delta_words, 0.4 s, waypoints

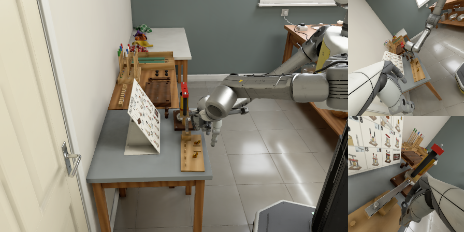R 115 935 1442, 0 100 0, -29 0 96, 6, tips 17 35 122, 18 67 124, 7 47 73, -11 44 65. L 133 635 916, 0 100 1, 21 1 -98, 34, tips 13 -16 134, 16 -86 136, 7 -47 80, -11 -43 71. Base. Camera 1007, 0 51 86, 100 0 0

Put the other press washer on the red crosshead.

R right 10 up 94 away 19 ccw 18 close 6t500505499i501495498m500501498r500502497 L away 1 tipaway 0 close 1t500500500i500500500m500500500r500500500 B499500500
